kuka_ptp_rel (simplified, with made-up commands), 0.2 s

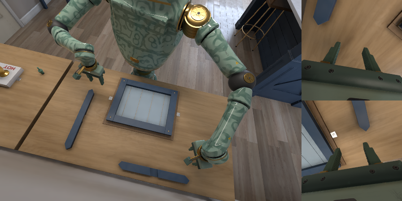R joints 55 32 -67 119 109 -132 114, 365 -117 129, 0 0 -100, 17 -99 0, 56. L joints 70 65 -83 69 111 -85 -26, 467 523 84, 1 -1 -100, -82 -58 0, 56. Torso joints 412. Base. Camera 655 300 794, -45 -13 -89, -46 88 10

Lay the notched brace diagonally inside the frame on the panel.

L: PTP_REL {A1 0.23, A2 -1.26, A3 0.04, A4 -2.83, A5 0.53, A6 -0.72, A7 1.38}
